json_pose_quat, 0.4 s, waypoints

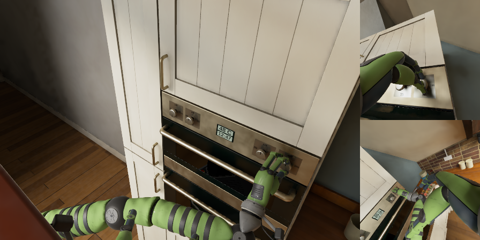R 542 -46 1633, 49 76 -43, 84 -54 0, 118, tips 15 -28 141, 23 110 144, 6 110 144. L 921 169 1536, 80 59 -9, 16 -35 -92, 23, tips 13 -22 147, 22 -59 143, 5 -61 143. Camera 542 -334 2107, 10 80 -59, 99 -11 1
{"right": {"position": [0.542, -0.046, 1.633], "rotation": [0.257, -0.742, -0.405, -0.469], "gripper": 0.118, "thumb": [0.015, -0.028, 0.141], "index": [0.023, 0.110, 0.144], "middle": [0.006, 0.110, 0.144]}, "left": {"position": [0.921, 0.169, 1.536], "rotation": [0.534, -0.708, 0.202, -0.415], "gripper": 0.023, "thumb": [0.013, -0.022, 0.147], "index": [0.022, -0.059, 0.143], "middle": [0.005, -0.061, 0.143]}}

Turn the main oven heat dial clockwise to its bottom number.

{"right": {"position": [0.542, -0.045, 1.633], "rotation": [0.256, -0.742, -0.406, -0.469]}, "left": {"position": [0.921, 0.172, 1.536], "rotation": [0.589, -0.691, 0.299, -0.292], "gripper": 0.009, "thumb": [0.017, -0.050, 0.146], "index": [0.021, -0.045, 0.138], "middle": [0.005, -0.049, 0.139]}}
